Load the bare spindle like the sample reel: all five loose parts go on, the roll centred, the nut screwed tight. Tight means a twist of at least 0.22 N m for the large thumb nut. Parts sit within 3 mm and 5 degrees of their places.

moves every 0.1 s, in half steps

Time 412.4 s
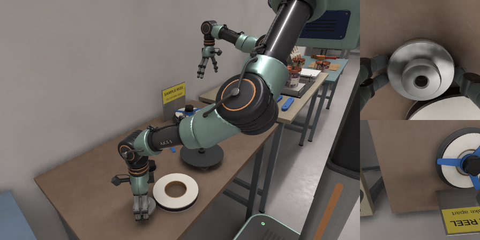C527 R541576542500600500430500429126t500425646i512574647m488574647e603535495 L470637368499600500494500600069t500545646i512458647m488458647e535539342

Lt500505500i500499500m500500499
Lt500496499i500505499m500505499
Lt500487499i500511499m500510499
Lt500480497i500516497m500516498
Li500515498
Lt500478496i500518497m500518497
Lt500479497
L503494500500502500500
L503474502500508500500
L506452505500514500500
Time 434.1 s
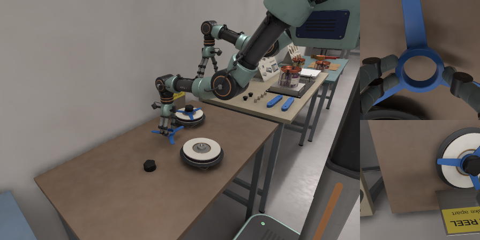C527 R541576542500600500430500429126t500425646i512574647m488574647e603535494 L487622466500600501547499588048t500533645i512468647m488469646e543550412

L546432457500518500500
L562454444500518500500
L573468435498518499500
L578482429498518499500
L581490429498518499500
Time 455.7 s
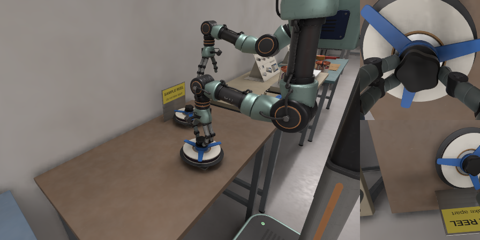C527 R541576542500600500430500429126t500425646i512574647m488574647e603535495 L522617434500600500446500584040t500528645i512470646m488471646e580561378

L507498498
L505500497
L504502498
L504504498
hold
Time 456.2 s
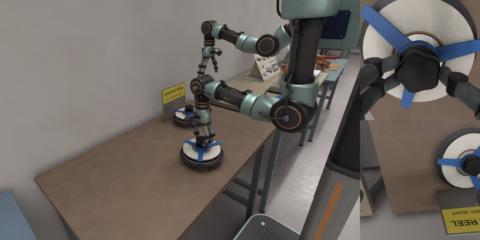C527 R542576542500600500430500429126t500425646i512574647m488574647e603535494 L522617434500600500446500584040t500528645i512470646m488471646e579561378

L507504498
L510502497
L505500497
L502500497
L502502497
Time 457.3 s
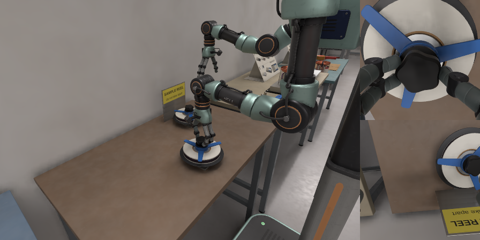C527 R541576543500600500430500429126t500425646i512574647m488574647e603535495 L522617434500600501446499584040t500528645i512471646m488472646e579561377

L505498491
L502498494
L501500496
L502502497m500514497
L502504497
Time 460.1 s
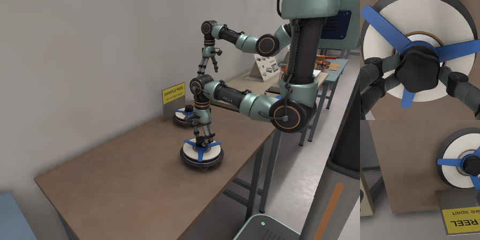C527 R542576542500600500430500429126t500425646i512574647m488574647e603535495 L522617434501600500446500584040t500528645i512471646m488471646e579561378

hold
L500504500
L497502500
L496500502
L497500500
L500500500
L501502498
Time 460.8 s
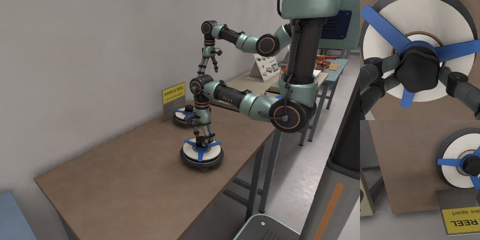C527 R542576542500600500430500429126t500425646i512574647m488574647e603535495 L522617434501600500446500584040t500528645i512470646m488471646e579561378

hold
hold
L500502500
L499500502
L500500500
hold
L501502498
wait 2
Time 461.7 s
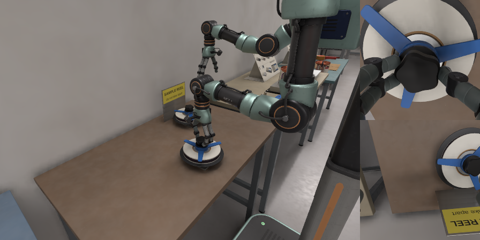C527 R542576542500600500430500429126t500425646i512574647m488574647e603535495 L522617434501600500446500584040t500528645i512470646m488471646e579561378

L500500503
L499498504
hold
L501496506
L502496504
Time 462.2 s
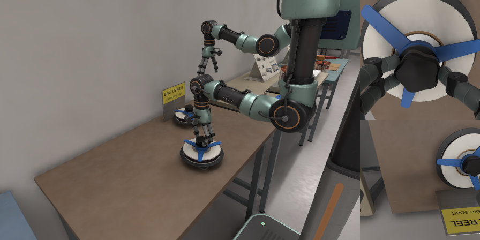C527 R541576542500600500430500429126t500425646i512574647m488574647e603535495 L522617434501600500446501584040t500527645i512470646m488471646e579561379

L503498502
L503500502
L503502500
hold
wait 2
L504502501502542501500
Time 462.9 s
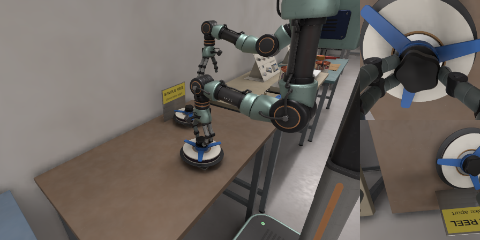C527 R542576542500600500430500429126t500425646i512574647m488574647e603535495 L522617434500600500446500584040t500527645i512470646m488471646e579561378

L504502501502586501500t500481494
L503502500502610501500
L503502500500612500500
L502502501500612500500
L502502501500610500500
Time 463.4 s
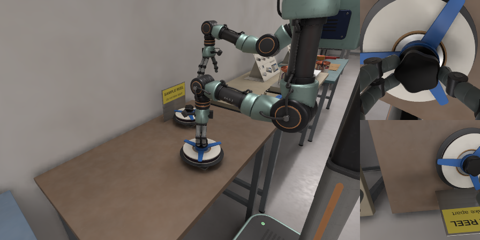C527 R542576542500600500430500429126t500425646i512574647m488574647e603535495 L523617434500600500529500596040t500527645i512470646m488471646e579561379

L500502500502612501500
L499502502502614501500
L499502502502612501500
L499502502502610501500
L499502504500610500500
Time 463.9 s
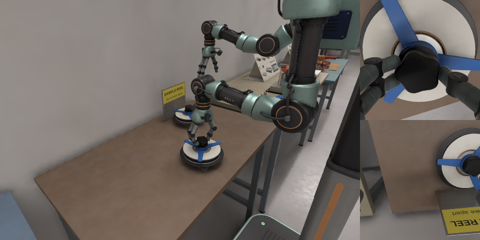C527 R542576542500600500430500429126t500425646i512574647m488574647e603535495 L523617434500600500596500530040t500528645i512470646m488471646e580561378

L499502504500612500500
L499502504501612498500
L499502504503612500500
L501502506502612501500
L501502506502612501500
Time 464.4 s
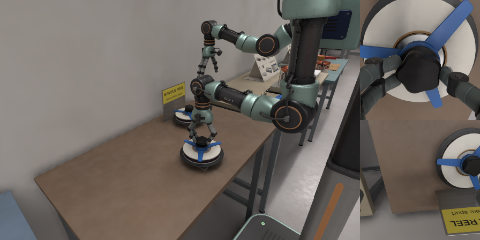C527 R541576542500600500430500429126t500425646i512574647m488574647e603535495 L522617433500600500578500437040t500529645i512472646m488472646e579561378

L502502507500610500500
L502502507500614500500i500515496m500514496
L503502505503614500500
L503502505503614500500
L503502505500612500500
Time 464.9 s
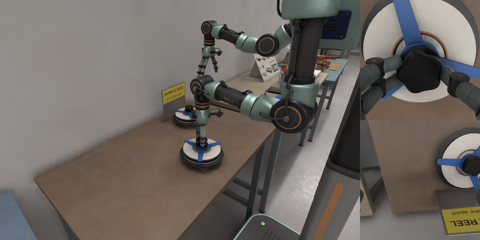C527 R541576542500600500430500429126t500425646i512574647m488574647e603535495 L522617434500600500492500400040t500530645i512472646m488473646e579561378

L503502505500614500500
L503502505503612500500
L505502504503610500500
L505502504502612501500
L505502504500614500500
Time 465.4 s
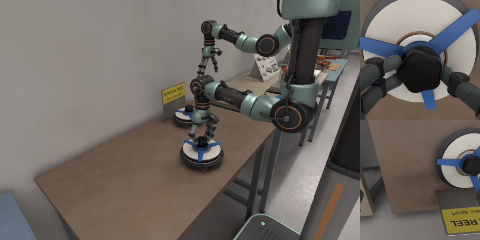C527 R541576542500600500430500429126t500425646i512574647m488574647e603535495 L522617434500600500413500451040t500530645i512472646m488473646e579561378

L503502502500614500500
L503502502500612500500t500483496i500511497m500510498
L503502502500612500500t500494499i500504499m500504499
L503502502501606498500t500501500i500499500m500499500
L503502502501568498500t500503500i500499500m500498500
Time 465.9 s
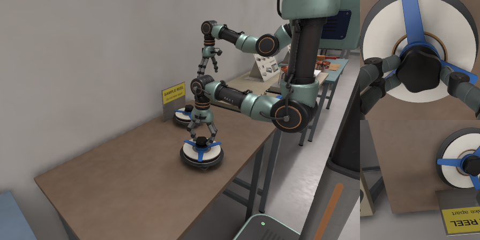C527 R542576542500600500430500429126t500425646i512574647m488574647e603535495 L522617434500600500410500544042t500530645i512470646m488471646e579561378

L503502502500528500500t500504500i500498500m500497500
Lt500504500i500497500m500496500
Lt500507500i500492500m500492500
Li500492500
L501498498500490500500i500494501
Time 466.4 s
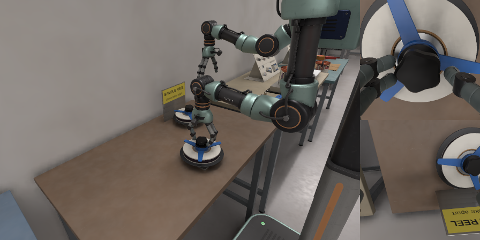C527 R542576543500600500430500429126t500425646i512574647m488574647e603535495 L522618434500600500416500554057t500537645i512463646m488464646e580561379

L501498498500450500500i500498501m500498501
L501498498500408500500
L503498500500386500500i500501500
L503498500500382500500i500501500
L501498498500384500500
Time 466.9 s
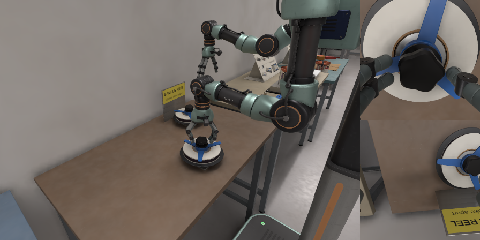C527 R541576542500600500430500429126t500425646i512574647m488574647e603535495 L522618434500600500401500484060t500539645i512461647m488462647e580561379

L501500498500380500500
L501500498500382500500
L503498500500384500500
L503498500500384500500
L503498500500382500500
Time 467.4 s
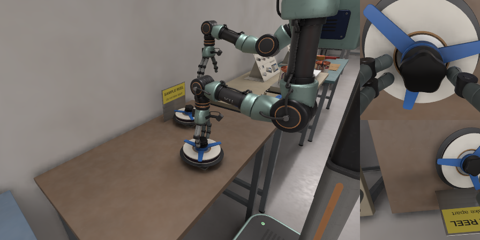C527 R541576542500600500430500429126t500425646i512574647m488574647e603535495 L522618434500600500464500407060t500539645i512462647m488462647e580561379

L501498498501382498500
L501498498501384498500
L501498498500384500500
L501498498500380500500
L503498500500380500500
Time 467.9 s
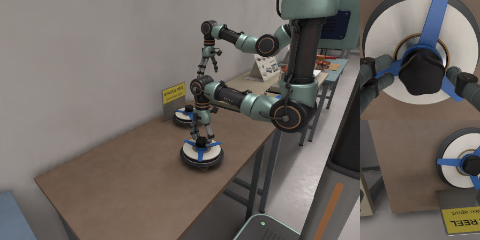C527 R541576542500600500430500429126t500425646i512574647m488574647e603535495 L522618434500600501562500422060t500539645i512462647m488462647e579561378

L501498498500382500500
L503498500500384500500
L501498498500384500500
L501500498500384500500
L501500498500382500500
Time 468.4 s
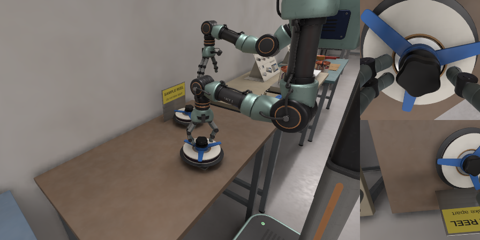C527 R541576542500600500430500429126t500425646i512574647m488574647e603535495 L522618434500600501599500514060t500539645i512462647m488462647e579561378

L503498500500382500500
L503498500500382500500
L503498500500382500500
L501498498500392500500t500495500i500505500m500505500
L501498498500428500500t500488500i500512500m500512500
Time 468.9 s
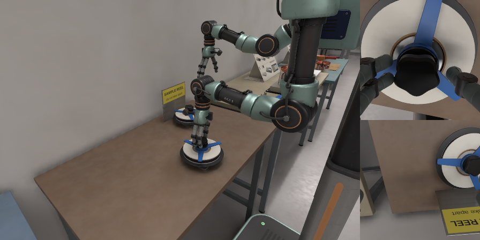C527 R542576542500600500430500429126t500425646i512574647m488574647e603535495 L522618434500600500540500592059t500538645i512462647m488463647e580561378

L501498498500468500500t500488500i500512500m500512500
L503498500500492500500t500497499i500503499m500503499
Lt500494498i500505498m500506498
Lt500486495i500511497m500513496
L503498500500510500500t500481494i500515496m500517496
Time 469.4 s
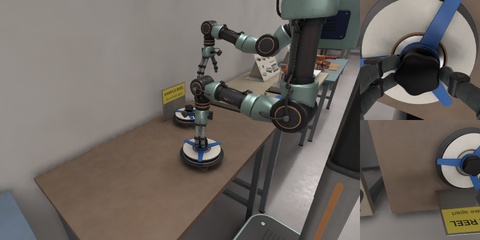C527 R541576542500600500430500429126t500425646i512574647m488574647e603535495 L522618434500600500526500596042t500529644i512470646m488469646e580561378

L503498500500546500500t500483495
L503498500500584500500t500481494i500517496m500519495
L503498500500604500500i500516496
L503498500500610500500
L502496501502608501500t500480494
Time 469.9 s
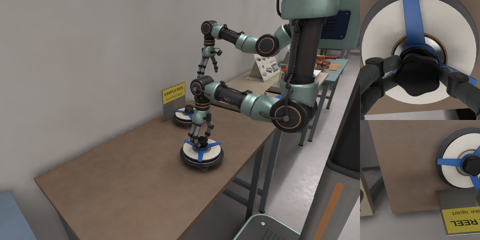C527 R542576542500600500430500429126t500425646i512574647m488574647e603535495 L522618434500600500582500558040t500528644i512472646m488470646e580561378

L502496501502608501500
L500498500500610500500
L500498500500610500500
L499498502502612501500
L500498503502608501500
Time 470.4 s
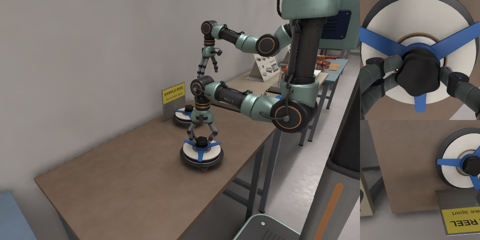C527 R542576542500600500430500429126t500425646i512574647m488574647e603535495 L523618434501600500594500466040t500529645i512473646m488471646e579561378

L500498503502610501500
L500498503502608501500
L499498504502610501500
L499496504502612501500
L499496504502608501500i500513497m500516496
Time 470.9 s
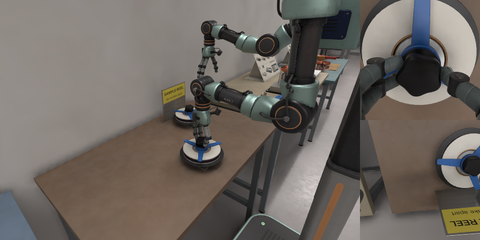C527 R541576542500600500430500429126t500425646i512574647m488574647e603535495 L523618434501600500525500403040t500529645i512473646m488472646e579561378

L499498504502608501500
L501498506502608501500
L501498506502610501500
L501498506502608501500
L501498506502610501500
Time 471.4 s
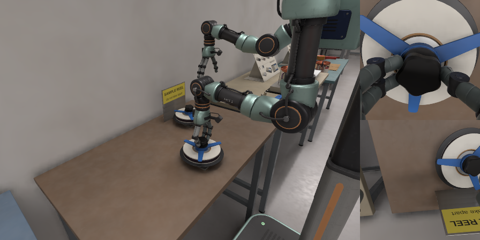C527 R541576542500600500430500429126t500425646i512574647m488574647e603535495 L522618433501600500435500424040t500529645i512473646m488472646e579561378

L502498507502610501500
L502498507502610501500
L502498507503608500500
L502498507503610500500t500486496i500509498m500511498
L503498505500608500500t500496499i500503499m500503499
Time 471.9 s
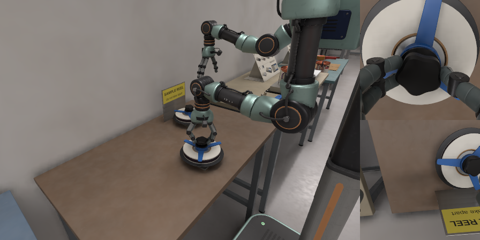C527 R541576542500600500430500429126t500425646i512574647m488574647e603535495 L522618433500600500401500510040t500529645i512473646m488471646e579561378

L503498505500600500500t500501500i500499500m500499500
L503498505500564500500t500503500i500498500m500498500
Lt500503500i500497500m500497500
L504498501502504501500t500504500i500496500m500496500
Lt500507500i500492500m500493500
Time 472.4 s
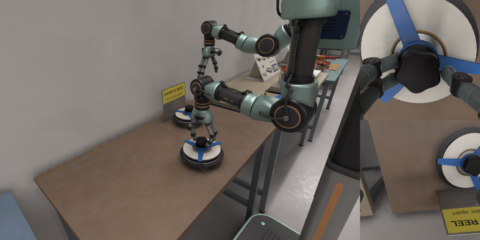C527 R542576543500600500430500429126t500425646i512574647m488574647e603535495 L522618434500600500416500555048t500533645i512468647m488468647e580561378

Li500492500
L501498498i500495500
Li500499500
L500498497
hold
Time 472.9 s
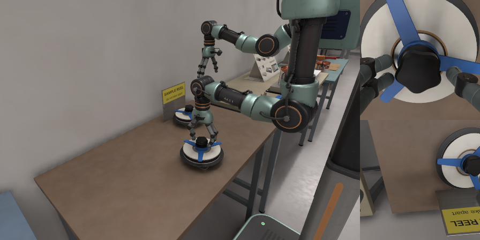C527 R541576543500600500430500429126t500425646i512574647m488574647e603535495 L522618434500600501416500555060t500539645i512462647m488462647e580561378

hold
L501498498500492500500
L501498498500454500500
L501498498500412500500
L503498500500388500500
